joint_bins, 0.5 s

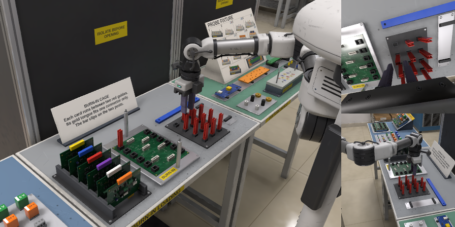R joints 51 98 -95 106 -83 82 -141, 727 17 105, 0 1 -100, 27 -96 -1, 29. Torso joints 641. Base. Camera -121 686 737, 70 -49 -52, -55 -83 5

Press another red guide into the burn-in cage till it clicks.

127 123 121 129 121 123 130 66 128 128 128 128
